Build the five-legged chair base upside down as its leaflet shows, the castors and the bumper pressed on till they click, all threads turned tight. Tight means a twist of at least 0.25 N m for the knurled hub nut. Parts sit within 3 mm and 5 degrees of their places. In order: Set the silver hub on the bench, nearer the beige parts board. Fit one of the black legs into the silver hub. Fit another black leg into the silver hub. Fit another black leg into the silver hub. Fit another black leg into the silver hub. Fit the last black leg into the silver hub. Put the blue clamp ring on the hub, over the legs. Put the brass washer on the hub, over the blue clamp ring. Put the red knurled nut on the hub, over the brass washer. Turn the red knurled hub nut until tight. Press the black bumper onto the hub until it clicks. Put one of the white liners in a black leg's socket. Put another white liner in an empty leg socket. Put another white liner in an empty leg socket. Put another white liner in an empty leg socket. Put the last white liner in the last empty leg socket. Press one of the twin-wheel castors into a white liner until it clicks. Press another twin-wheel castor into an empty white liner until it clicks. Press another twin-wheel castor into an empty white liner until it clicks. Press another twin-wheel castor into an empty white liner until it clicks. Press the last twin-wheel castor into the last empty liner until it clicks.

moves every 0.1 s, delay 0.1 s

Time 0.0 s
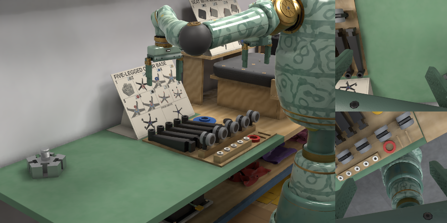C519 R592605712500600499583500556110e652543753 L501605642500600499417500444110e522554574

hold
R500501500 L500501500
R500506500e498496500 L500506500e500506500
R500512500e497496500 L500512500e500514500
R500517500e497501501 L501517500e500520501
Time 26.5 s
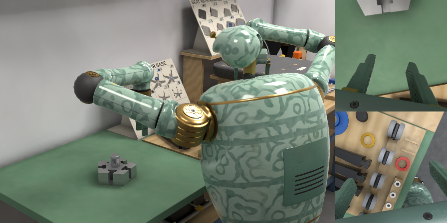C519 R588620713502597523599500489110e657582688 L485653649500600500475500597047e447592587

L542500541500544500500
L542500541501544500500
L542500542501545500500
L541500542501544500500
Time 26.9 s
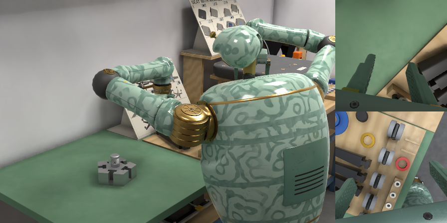C519 R588621713502597523599500489110e657582688 L503653666500600499540501592047e459596609

L541503541501543500500
L536510535501538500500
L528516527501530500500
L516520516501517499500
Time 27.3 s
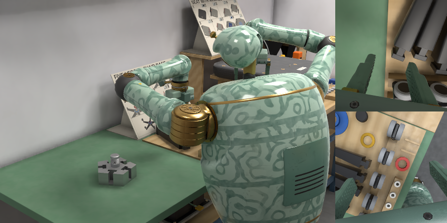C519 R588621713502597522599500489110e657582688 L518656681500600499582501557047e474605624

L505518507502506500500
L500510501502501500500
hold
L500500500
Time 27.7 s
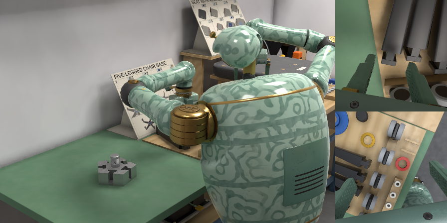C519 R588621713502597522599500490110e657582688 L520661683500600500585500552047e475609626

L500500500500500500500
hold
L501501498
L505507493
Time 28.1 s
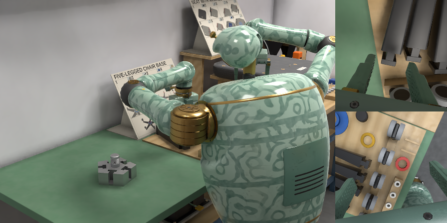C519 R588621713502597522599500490110e657582688 L520662683500600500586500552047e475610626

L508514488500501500500
L508518487
L506519489
L504520493
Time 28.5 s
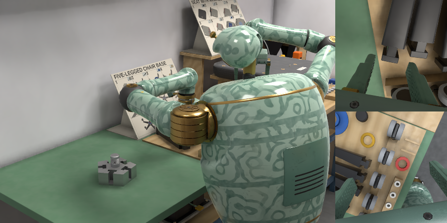C519 R588621713502597522599500490110e657582688 L523669678500600500586500551047e473614625

L502520496
L501519498
L500517499
L500512499
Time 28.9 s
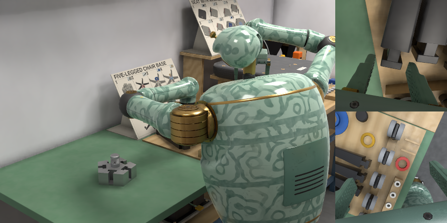C519 R588621713502597522599500490110e657582688 L524677677500600500586500551047e473620624

L500507500
hold
hold
hold
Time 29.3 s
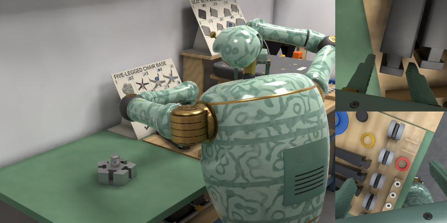C519 R588621713502597522599500490110e657582688 L524679677500600500586500551047e473621624

L500499499500500500460
L500500499500500500460
L500500500500500500460
L500500500500500500490
L500500500500500500490
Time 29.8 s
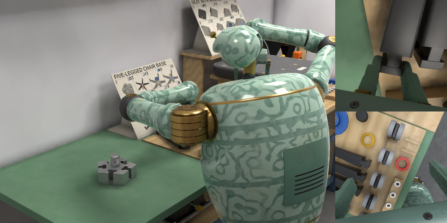C519 R588621713502597522599500490110e657582688 L523679677500600500586500551029e473621624

L500500499500500500490
hold
L498499498
L496499497
L494499496
L493499495
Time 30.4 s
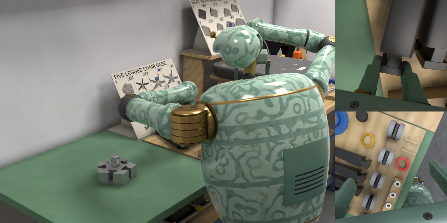C519 R588621713502597522599500490110e657582688 L522679676500600500586500551029e472621623

L494499496
L496499497
L498499498
hold
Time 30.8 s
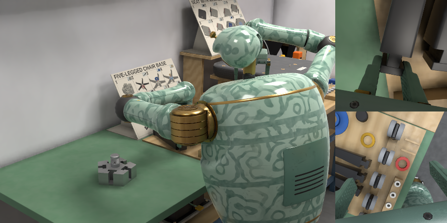C519 R588621713502597522599500490110e657582688 L520679675500600500586500551029e470621622

hold
L500499500500500500520
hold
L500500499
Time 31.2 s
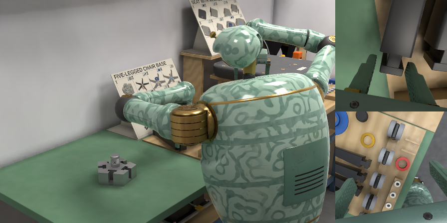C519 R588621713502597522599500490110e657582688 L520679675501600500586500551049e470621622

L500500499
hold
L499499501500499501500
L498499503
L495499507
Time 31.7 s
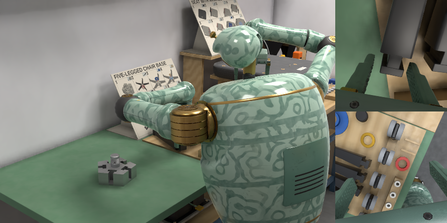C519 R588621713502597522599500490110e657582688 L519679676500600500586500552049e470621622

L493500512
L492500514
L492499514
L493499511
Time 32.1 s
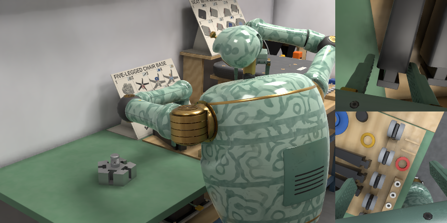C519 R588621713502597522599500489110e657582688 L516679681500600499586501552049e472621623

L496499506
L498499503
hold
hold
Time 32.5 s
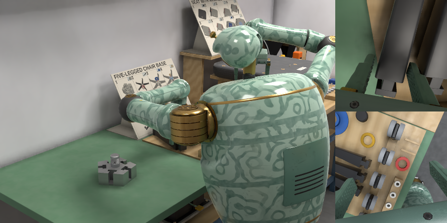C519 R588621713502597522599500490110e657582688 L515679683500600500586500552049e473622624

L500500499501500500460
L500500499500500500460
L500499499500500500460
L500500500500500500490
